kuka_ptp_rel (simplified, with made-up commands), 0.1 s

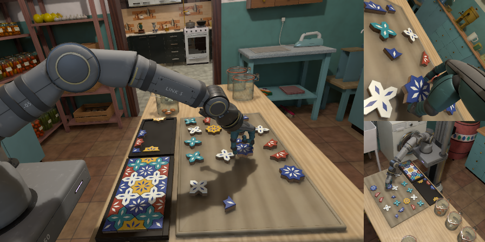R joints -25 56 -10 64 24 24 -22, 645 235 839, 2 1 -100, 91 42 2, 31, tips 12 10 105, 13 69 105, 6 37 55. Torso joints 507. Base. Camera 492 -325 1223, -4 90 -44, 100 1 -8

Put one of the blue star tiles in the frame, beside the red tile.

PTP_REL {A1 0.27, A2 -3.50, A3 2.70, A4 5.65, A5 0.46, A6 -1.96, A7 -3.20}
GRIP(15.9)
SET_middle({middle_x 0.0, middle_y 0.5, middle_z -1.5})
SET_torso({t1 -1.1})
